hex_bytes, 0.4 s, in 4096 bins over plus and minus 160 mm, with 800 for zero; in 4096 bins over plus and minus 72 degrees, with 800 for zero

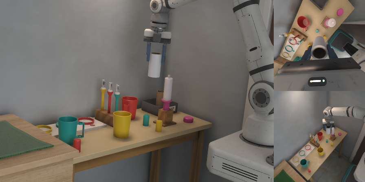R 103 341 1889, -1 100 0, 99 1 -12, 50. Base. Camera 645, 2 25 97, 100 -7 0

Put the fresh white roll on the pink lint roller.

8F08D77937FD8057EE8E6800800800
